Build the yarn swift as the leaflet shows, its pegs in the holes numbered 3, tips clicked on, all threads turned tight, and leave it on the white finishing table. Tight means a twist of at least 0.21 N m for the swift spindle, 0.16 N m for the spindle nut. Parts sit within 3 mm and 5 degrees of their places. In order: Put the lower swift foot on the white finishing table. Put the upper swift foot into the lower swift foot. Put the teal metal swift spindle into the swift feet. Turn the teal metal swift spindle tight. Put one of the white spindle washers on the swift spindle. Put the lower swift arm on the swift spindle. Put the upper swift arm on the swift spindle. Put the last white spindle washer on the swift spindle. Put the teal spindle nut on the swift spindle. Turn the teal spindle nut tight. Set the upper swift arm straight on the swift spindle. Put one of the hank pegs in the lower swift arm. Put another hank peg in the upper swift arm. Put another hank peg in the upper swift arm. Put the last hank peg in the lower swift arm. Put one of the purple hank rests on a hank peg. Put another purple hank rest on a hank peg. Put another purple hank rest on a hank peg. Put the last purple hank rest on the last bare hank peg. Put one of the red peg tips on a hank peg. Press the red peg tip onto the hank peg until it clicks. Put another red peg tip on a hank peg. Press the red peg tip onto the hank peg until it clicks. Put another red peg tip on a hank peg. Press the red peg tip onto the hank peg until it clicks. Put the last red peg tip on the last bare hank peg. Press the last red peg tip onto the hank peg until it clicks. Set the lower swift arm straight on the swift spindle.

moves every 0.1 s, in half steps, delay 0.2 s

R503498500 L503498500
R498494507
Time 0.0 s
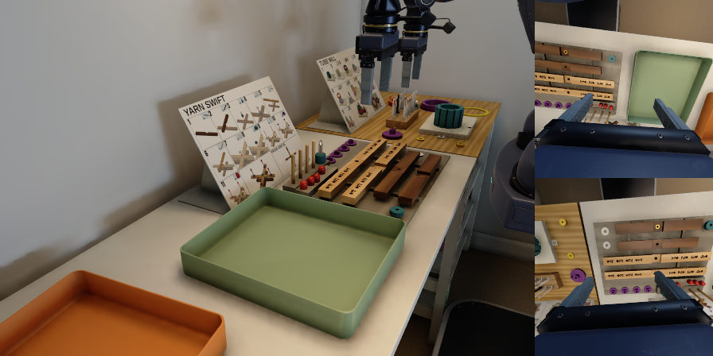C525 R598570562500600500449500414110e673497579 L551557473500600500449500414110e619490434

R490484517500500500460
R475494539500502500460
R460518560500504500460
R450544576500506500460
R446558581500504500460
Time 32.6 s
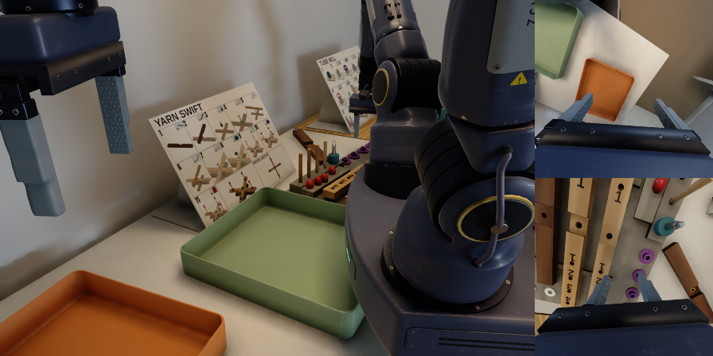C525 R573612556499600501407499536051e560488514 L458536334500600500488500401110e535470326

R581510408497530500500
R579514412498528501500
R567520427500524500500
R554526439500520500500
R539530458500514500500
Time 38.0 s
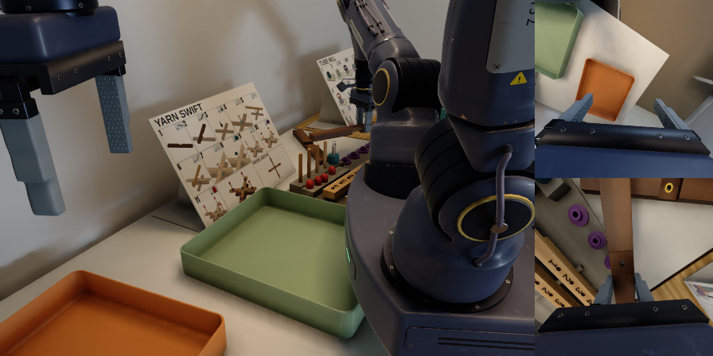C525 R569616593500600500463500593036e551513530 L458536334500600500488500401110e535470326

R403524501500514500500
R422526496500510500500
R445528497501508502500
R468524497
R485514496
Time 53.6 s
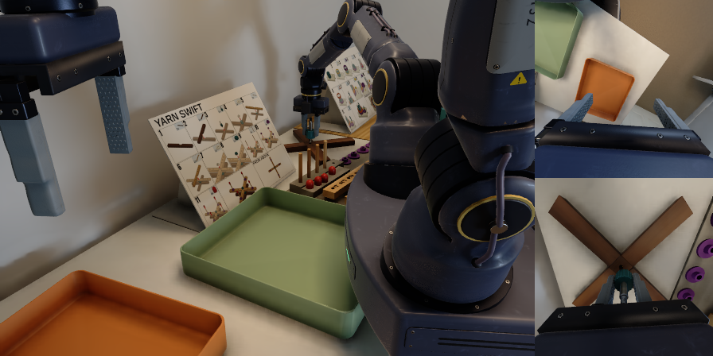C525 R529621598500600500589500455031e553523534 L458536334500600500488500401110e535470326

R502506499
R502508499
R502512499
R502512499
R503512498
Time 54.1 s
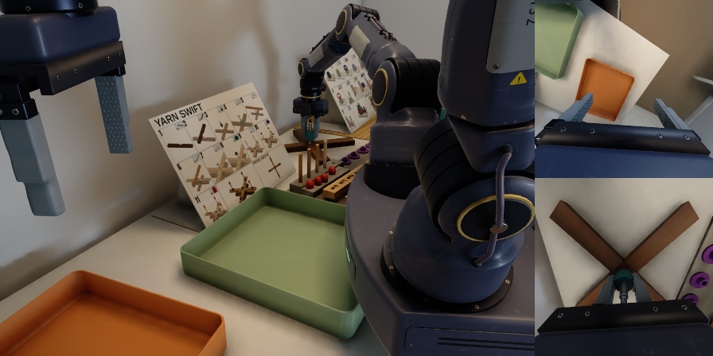C525 R529623600500600500589500455031e552527535 L458536334500600500488500401110e535470326

hold
hold
hold
R502500499500544500500
R502500499500588500500
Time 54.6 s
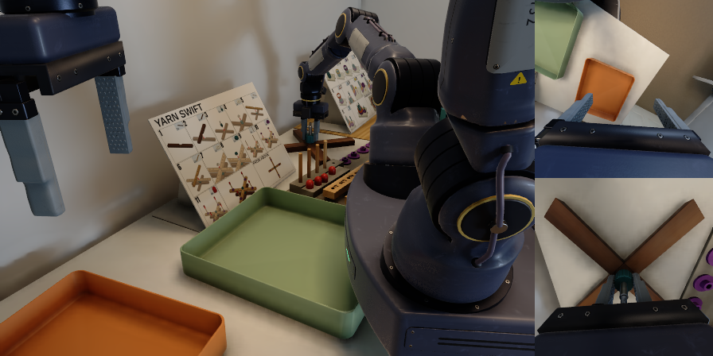C525 R529626600500600500589500455031e552529536 L458536334500600500488500401110e535470326

R502500499500608500500
R502500499500610500500
R502500499500612500500
R502500499498610501500
R502500499498608501500
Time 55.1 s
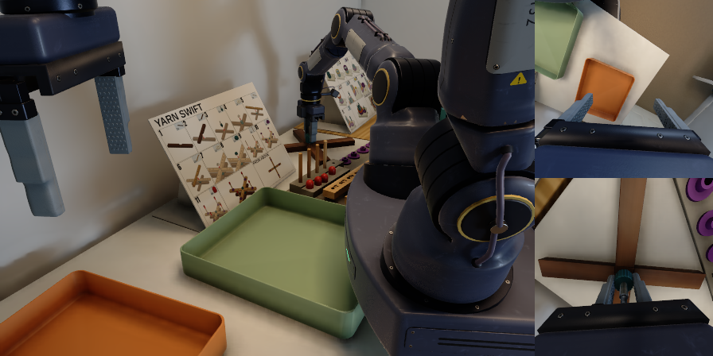C525 R529626600500600500530500405031e549528535 L458536334500600500488500401110e535470326

R502500499499610498500
R502500499499610498500
R502500499498608501500
R502500499498608501500
R502502499498608501500
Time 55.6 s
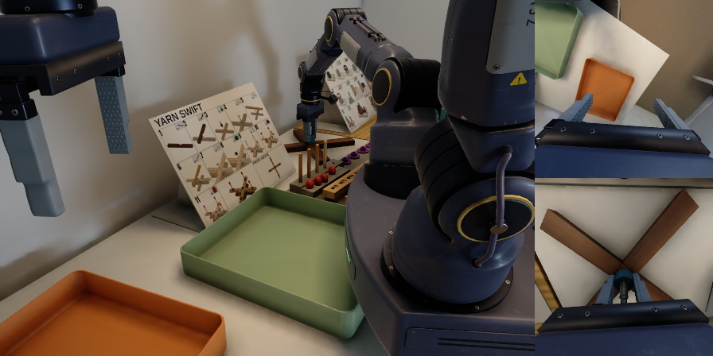C525 R529626600499600500429500430031e544528534 L458536334500600500488500401110e535470326

R500502497500610500500
R502502499500608500500
R502502499498608501500
R502500499498608501500
R502502499500608500500
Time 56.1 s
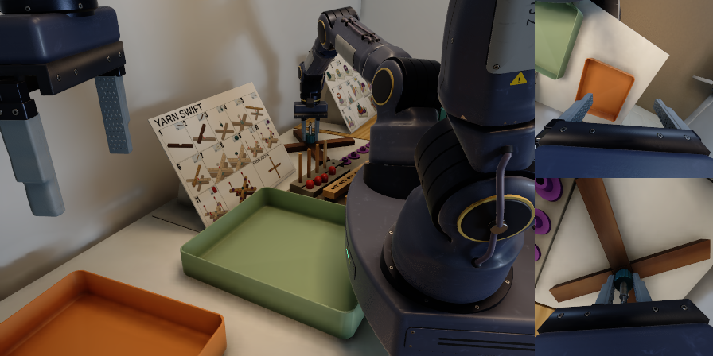C525 R529626600500600501401500511031e540528533 L458536334500600500488500401110e535470326

R502502499500608500500
R503502498500610500500
R503502498500610500500
R503502498500608500500
R503502498501610502500
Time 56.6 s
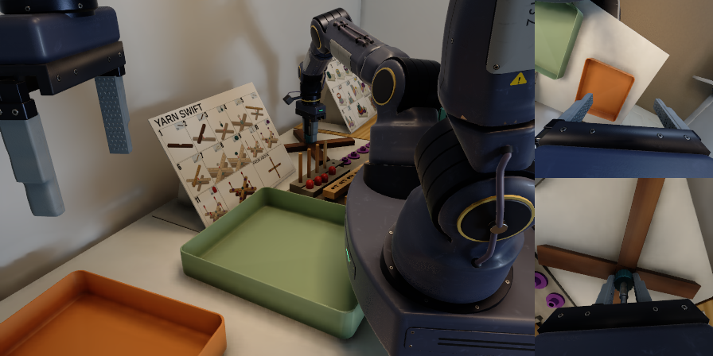C525 R529626600500600500455500589031e536529532 L458536334500600500488500401110e535470326

R503502498500608500500
R503502498500610500500
R503502498500610500500
R503502498500604500510
R502502499500566500509
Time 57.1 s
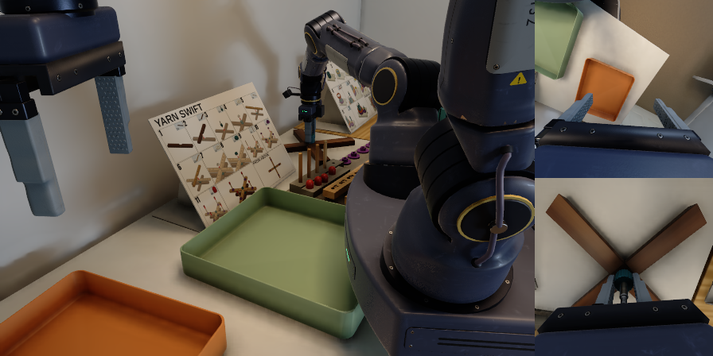C525 R529626600500600500550500587031e532531531 L458536334500600500488500401110e535470326

R502502499500524500500
hold
R503498498502492499500
R502496496500454500500
R500496497501414502500
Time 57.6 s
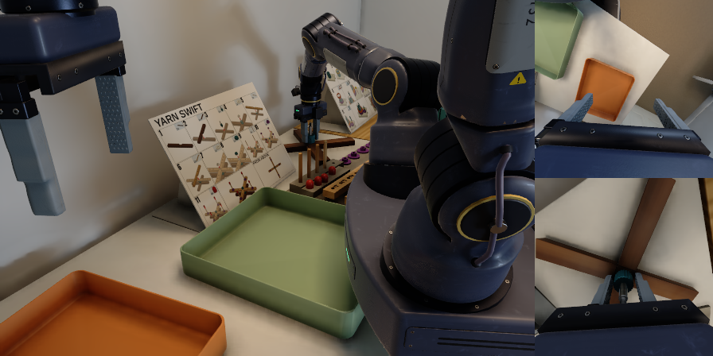C525 R529627600500600500579500561040e531532531 L458536334500600500488500401110e535470326

R502496499501394502500
R502496499500390500500
R502496499500388500500
R502498499500388500500
R500498497501388502500
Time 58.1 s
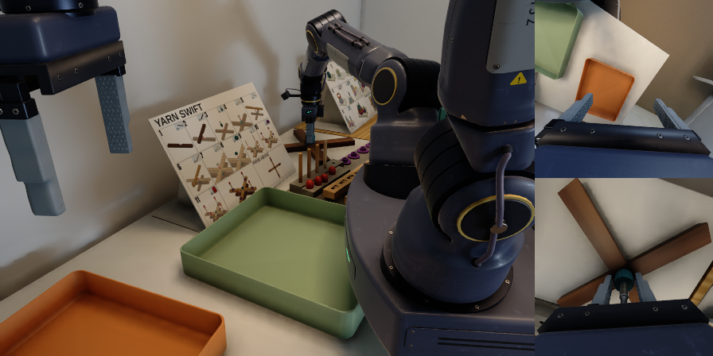C525 R529626600500600500511500599040e533530531 L458536334500600500488500401110e535470326

R500498497501388502500
R502498499500388500500
R502498499500390500500
R500498497500390500500
R503496498500392500500
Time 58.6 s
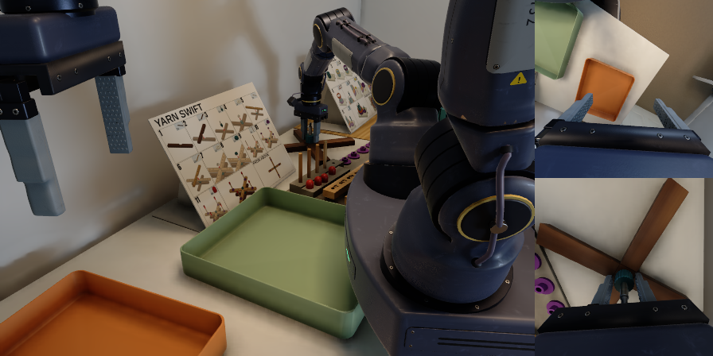C525 R529627600500600500421500561040e537529533 L458536334500600500488500401110e535470326

R500496497500390500500
R502496499501390502500
R502498499501390502500
R502498499500390500500
R502498499500392500500
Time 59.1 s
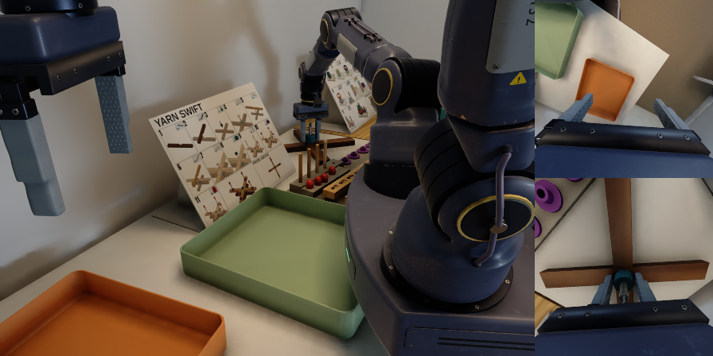C525 R529626600499600500406499465040e542528534 L458536334500600500488500401110e535470326

R500498497500388500500
R502498496501390502500
R500496497501388502500
R502496499500390500500
R502498499502392499500
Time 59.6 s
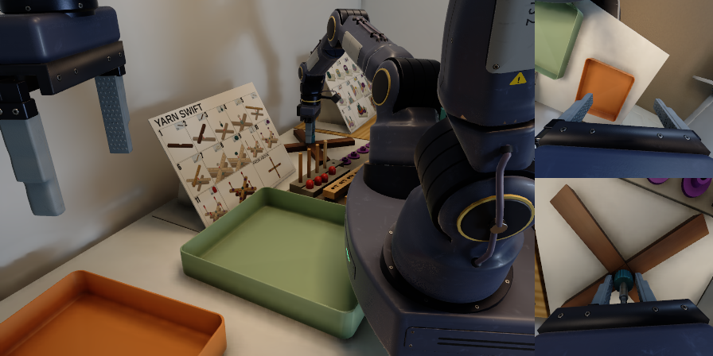C525 R529626600499600499479499402040e546528535 L458536334500600500488500401110e535470326

R502498499501390502500
R502496499501388502500
R503498498500388500500
R500498497500390500500
R502498499501390502500
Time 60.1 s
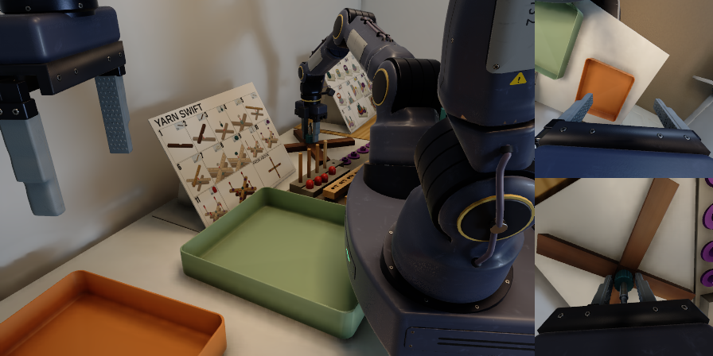C525 R529626600500600500572500430040e550529536 L458536334500600500488500401110e535470326

R502498499501396502460
R500498497500432500500
R500498497500474500500
hold
hold
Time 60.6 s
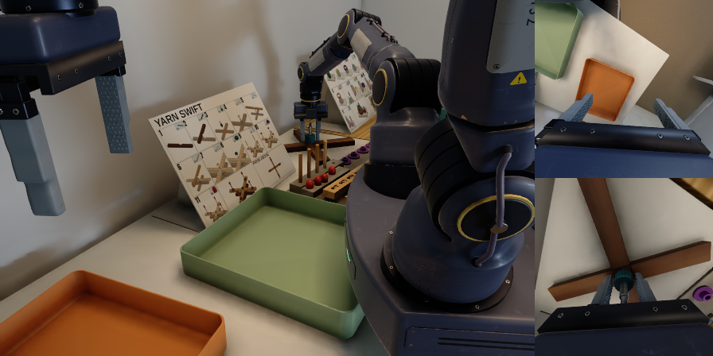C525 R529626600500600499600500502040e554530536 L458536334500600500488500401110e535470326

hold
R503496498
hold
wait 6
R500496497500544500500
R500498497500590500500
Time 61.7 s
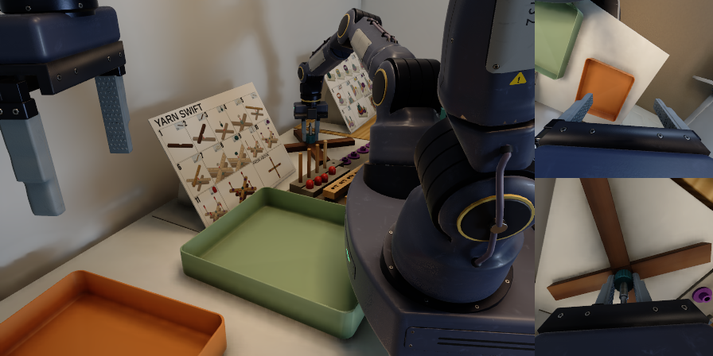C525 R529626600500600499600500503031e554530536 L458536334500600500488500401110e535470326

R502498499500610500500
R502498499500610500500
R502498499499612498500
R500498497499608498500
R500498497499610498500
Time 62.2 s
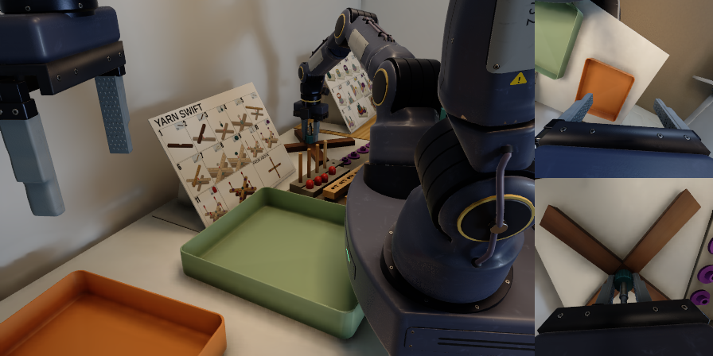C525 R529626600499600500570500429031e550529536 L458536334500600500488500401110e535470326

R502498496499608498500
R503498498498610501500
R503498498498610501500
R502498496497610500500
R500498497497612500500
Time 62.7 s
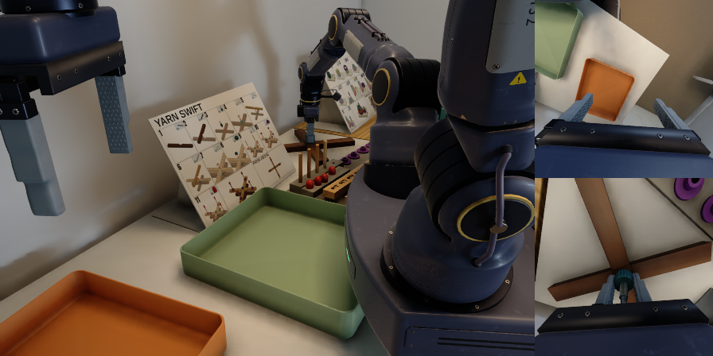C525 R529626600499600500487500401031e547528535 L458536334500600500488500401110e535470326

R500498497497610500500
R500498497497610500500
R502498496498610501500
R502498496498610501500
R503498498498610501500
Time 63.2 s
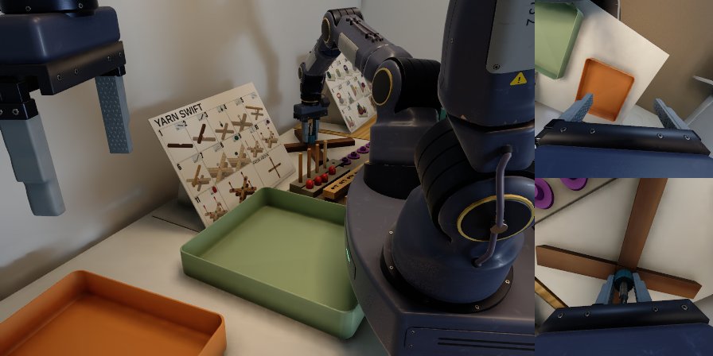C525 R529626600500600501410500457031e542528534 L458536334500600500488500401110e535470326

R502498499500610500500
R502498499500610500500
R502498499500612500500
R502498499500608500500
R502498499500610500500
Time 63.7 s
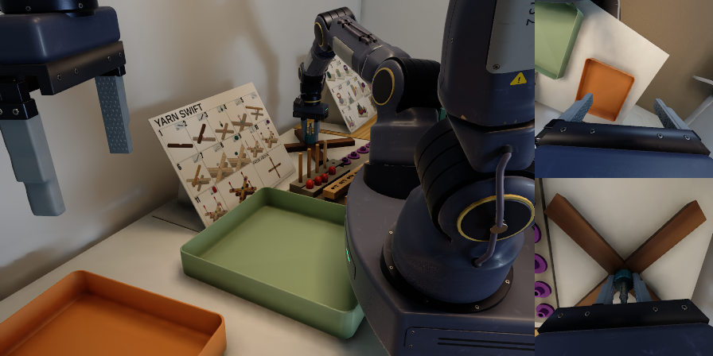C525 R529627600500600501416500554031e538528533 L458536334500600500488500401110e535470326

R502498499501610502500
R502498499501612502500
R502498499500608500500
R502498499500610500500
R502498499500610500500
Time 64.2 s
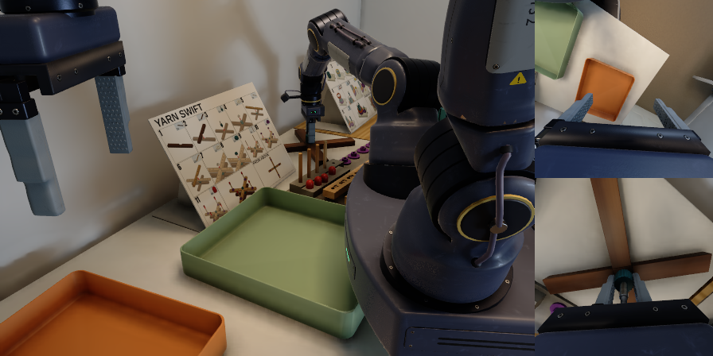C525 R529627600500600500500500600031e534530532 L458536334500600500488500401110e535470326

R502498499500604500510
R502498499502566499509
hold
hold
R502498499500492500500
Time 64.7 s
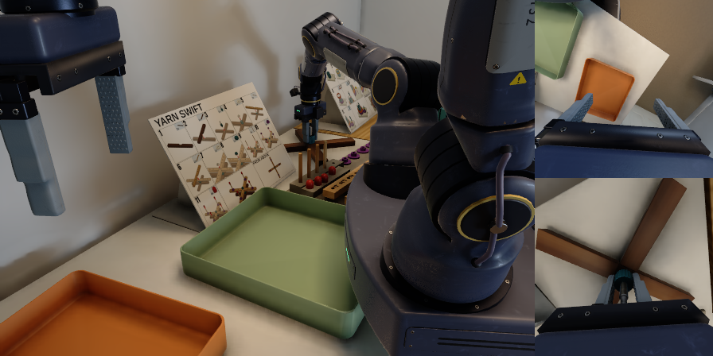C525 R529627600501600500578500563041e530532531 L458536334500600500488500401110e535470326

R500498497500456500500
R502498496501414502500
R503496498501392502500
R502496499500390500500
R500498500500390500500
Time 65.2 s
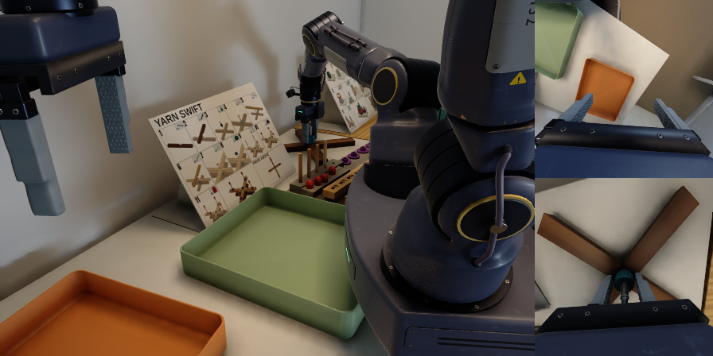C525 R529627600500600500554500584040e531531531 L458536334500600500488500401110e535470326

R502498499500388500500
R502496499500390500500
R500496497500390500500
R502498499501390502500
R502498499500390500500
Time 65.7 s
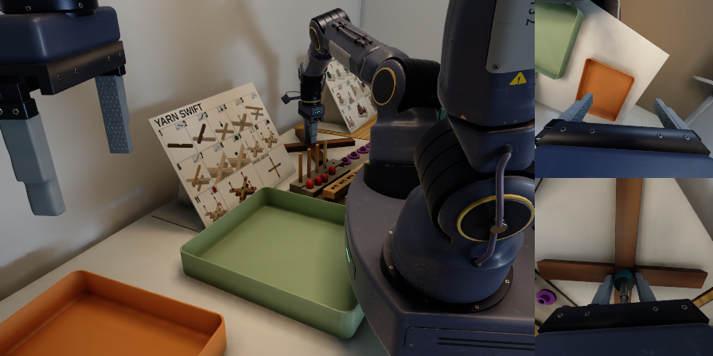C525 R529627600500600500449500586040e536529532 L458536334500600500488500401110e535470326

R502498499500390500500
R500496497500390500500
R502496496500390500500
R502498496500390500500
R502498499500388500500
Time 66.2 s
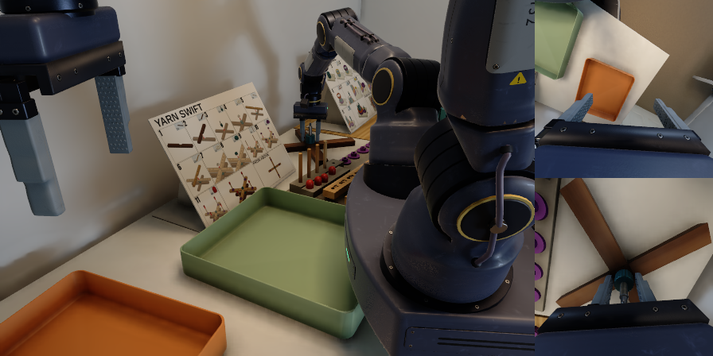C525 R529627600500600500401500513040e540528533 L458536334500600500488500401110e535470326

R500496500501388502500
R502498499501388502500
R503498498500388500500
R503498498500392500500
R500496497500390500500
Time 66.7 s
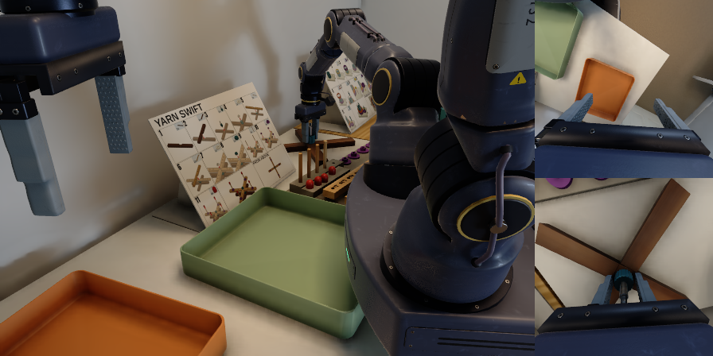C525 R528627600499600500437499423040e545528534 L458536334500600500488500401110e535470326

R500496497500390500500
R502498499501390502500
R502498499501390502500
R502498499500392500500
R500498497500388500500
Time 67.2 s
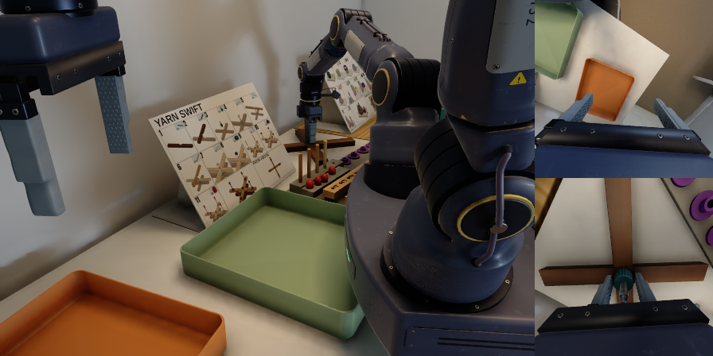C525 R529626600500600499532500405040e549529535 L458536334500600500488500401110e535470326

R500498497501390502500
R503496498501390502500
R503496498501396502460
R502498499500434500500
R502498499500474500500
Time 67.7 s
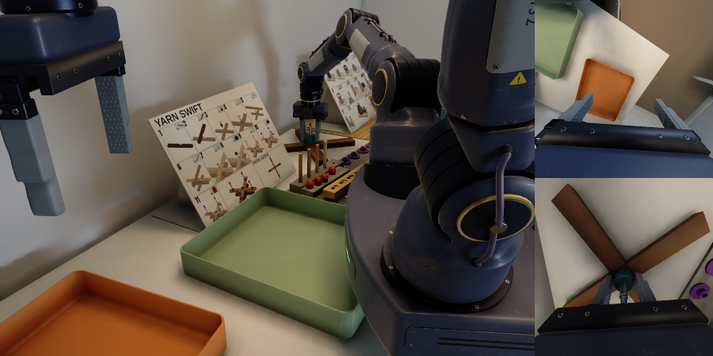C525 R529626600500600499597500475040e553530536 L458536334500600500488500401110e535470326

hold
hold
hold
hold
hold
